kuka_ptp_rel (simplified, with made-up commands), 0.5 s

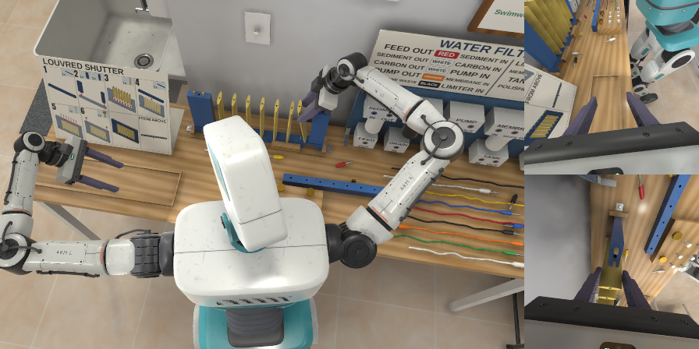R joints -53 135 55 92 -49 65 -44, 512 -180 994, 9 40 -91, -98 22 0, 49. L joints 15 87 -16 88 129 -94 -95, 358 406 913, -6 -66 -75, -100 9 0, 70. Torso joints 303. Base. Camera -212 -7 2106, 42 -3 -91, -6 -100 0

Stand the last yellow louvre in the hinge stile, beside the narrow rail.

R: PTP_REL {A1 -0.07, A2 -7.58, A3 -2.27, A4 1.47, A5 6.56, A6 -4.72, A7 -9.14}
R: GRIP(37.7)
L: PTP_REL {A1 0.09, A2 -0.13, A3 0.01, A4 -0.11, A5 -0.10, A6 -0.13, A7 0.02}
